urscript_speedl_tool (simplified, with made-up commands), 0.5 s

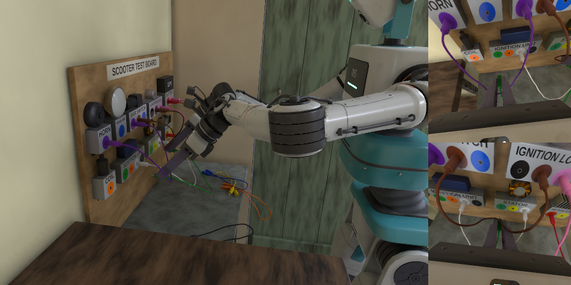R -135 372 1019, -67 74 12, 17 0 98, 12. L -129 373 808, -67 74 10, 15 0 99, 12. Base. Camera 1320, 1 33 95, 100 -3 0

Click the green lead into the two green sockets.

right: speedl(in_tool([0.027, -0.001, 0.032, 0.00, 0.00, 0.00]), a=5)
right: rq_move(255)
left: speedl(in_tool([0.076, 0.001, 0.087, -0.02, -0.05, 0.03]), a=5)
left: rq_move(254)
set_base([0.000, 0.000, 0.000])
